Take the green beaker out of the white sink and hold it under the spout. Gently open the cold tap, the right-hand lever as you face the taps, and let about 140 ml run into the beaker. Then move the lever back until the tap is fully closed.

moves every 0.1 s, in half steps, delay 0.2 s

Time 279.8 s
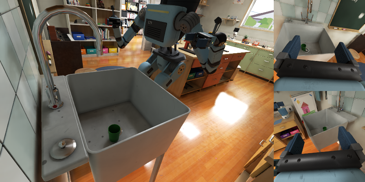C533 R460527538517507402402500483094e466593655 L577524431404507474473491596094e669585503

hold
L495502496499502498500
L489508488500504496500
L476516474501510488500
L461526459500518482500
L451532449497522477500
L447536444498524474500
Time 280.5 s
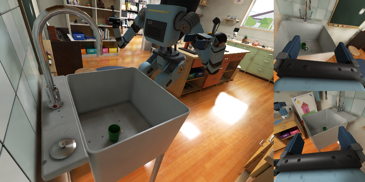C533 R461527538517507402402500483094e466593655 L572527425403515481480494598094e671582492

L446536442497524472500
L445536441497524472500
L445536441500524473500
L448536441500524473500e485426395
L449536440498524474500
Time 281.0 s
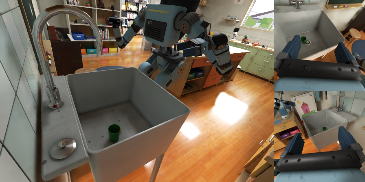C533 R460527538517507402402500483094e466593655 L557537409408539504503498600094e670567462

L448536441497524472500
L447536440497526472500
L447536440498526474500
L451534444498522474500
L455530451497520477500e448360421
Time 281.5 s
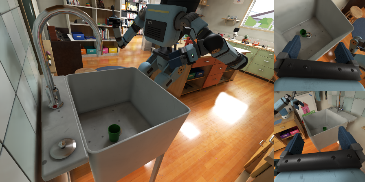C533 R460527538517507402402500483094e467593655 L542548393424560524527496596094e660542434

L464524460498518483500e452342437
L476516470498512487500e453352457
L487510480498506492500e461392477
Le483448493
hold
